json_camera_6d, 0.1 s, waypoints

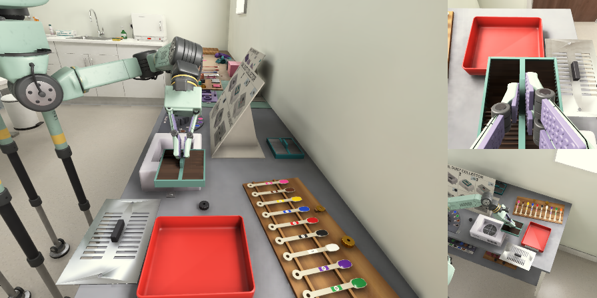R -95 3 506, 0 98 -21, -100 -1 -9, 7. Base. Camera 415, 5 -87 -50
{"arm": {"position": [-0.095, 0.003, 0.506], "rotation": [0.091, -0.206, -0.974, -0.996, -0.015, -0.090], "gripper": 0.007}, "base": [0.000, 0.000, 0.000]}

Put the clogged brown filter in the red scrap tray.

{"arm": {"position": [-0.046, 0.102, 0.401], "rotation": [0.090, -0.213, -0.973, -0.996, -0.007, -0.091], "gripper": 0.000}, "base": [0.000, 0.000, 0.000]}
